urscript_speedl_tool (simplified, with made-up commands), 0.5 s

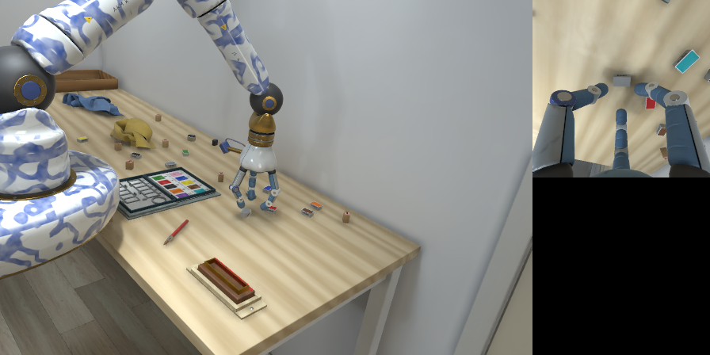R 25 472 939, -1 100 0, 81 1 59, 44, tips 0 -30 146, 26 15 147, -26 15 147. Base. Camera 517, 5 40 92, 99 -12 0

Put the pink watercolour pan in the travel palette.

speedl(in_tool([0.004, 0.001, 0.043, 0.00, 0.00, 0.02]), a=5)
rq_move(177)
set_thumb([0.000, 0.000, 0.000])
set_index([-0.003, -0.003, 0.000])
set_middle([0.002, -0.002, 0.000])
set_base([0.000, 0.000, 0.000])
